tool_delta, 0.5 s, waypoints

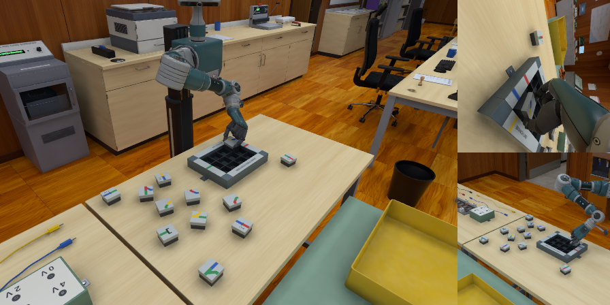R 32 605 1059, -41 82 -40, 78 9 -61, 27, tips 15 17 124, 16 74 125, 6 45 62, -10 42 56, -22 42 51. Base. Camera 1515, 2 53 85, 100 -4 0

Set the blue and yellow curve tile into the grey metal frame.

R508497502491486507485t501520496i501481496m500500501r499500500l500500500 B500500500
